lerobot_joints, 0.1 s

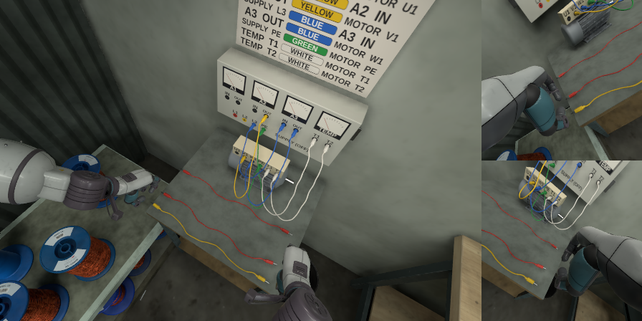R joints 91 73 -94 142 33 -70 74, 501 -232 151, -1 -3 -100, 100 9 -1, 7, tips 24 39 133, 26 78 135, 9 54 93. L joints 106 77 -122 136 22 -54 82, 493 291 73, 0 0 -100, -100 7 0, 7, tips 24 -39 133, 26 -78 135, 8 -54 93. Torso joints 504. Base. Camera 336 -116 879, 49 20 -85, 49 -87 8
{"right_j1.pos": 91.0, "right_j2.pos": 72.8, "right_j3.pos": -93.9, "right_j4.pos": 141.9, "right_j5.pos": 33.5, "right_j6.pos": -69.7, "right_j7.pos": 74.4, "right_grip.pos": 6, "right_thumb_x.pos": 24.0, "right_thumb_y.pos": 38.8, "right_thumb_z.pos": 133.4, "right_index_x.pos": 26.2, "right_index_y.pos": 77.8, "right_index_z.pos": 135.3, "right_middle_x.pos": 8.9, "right_middle_y.pos": 54.1, "right_middle_z.pos": 93.0, "left_j1.pos": 105.7, "left_j2.pos": 77.0, "left_j3.pos": -122.0, "left_j4.pos": 136.3, "left_j5.pos": 21.6, "left_j6.pos": -54.4, "left_j7.pos": 81.7, "left_grip.pos": 6, "left_thumb_x.pos": 23.8, "left_thumb_y.pos": -38.7, "left_thumb_z.pos": 132.9, "left_index_x.pos": 26.2, "left_index_y.pos": -78.2, "left_index_z.pos": 135.2, "left_middle_x.pos": 8.5, "left_middle_y.pos": -54.4, "left_middle_z.pos": 92.6, "t1.pos": 504.4, "forward.pos": 0.0, "left.pos": 0.0, "turn_left.pos": 0.0}

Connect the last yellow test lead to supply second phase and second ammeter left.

{"right_j1.pos": 86.2, "right_j2.pos": 71.7, "right_j3.pos": -96.5, "right_j4.pos": 141.9, "right_j5.pos": 24.9, "right_j6.pos": -69.7, "right_j7.pos": 81.0, "right_grip.pos": 6, "right_thumb_x.pos": 24.1, "right_thumb_y.pos": 38.8, "right_thumb_z.pos": 133.4, "right_index_x.pos": 25.9, "right_index_y.pos": 77.7, "right_index_z.pos": 135.0, "right_middle_x.pos": 8.9, "right_middle_y.pos": 54.2, "right_middle_z.pos": 93.1, "left_j1.pos": 105.7, "left_j2.pos": 77.0, "left_j3.pos": -122.0, "left_j4.pos": 136.3, "left_j5.pos": 21.7, "left_j6.pos": -54.4, "left_j7.pos": 81.6, "left_grip.pos": 6, "left_thumb_x.pos": 23.7, "left_thumb_y.pos": -38.8, "left_thumb_z.pos": 132.9, "left_index_x.pos": 25.8, "left_index_y.pos": -78.6, "left_index_z.pos": 135.3, "left_middle_x.pos": 8.5, "left_middle_y.pos": -54.0, "left_middle_z.pos": 92.5, "t1.pos": 504.2, "forward.pos": -0.2, "left.pos": -0.1, "turn_left.pos": 0.0}
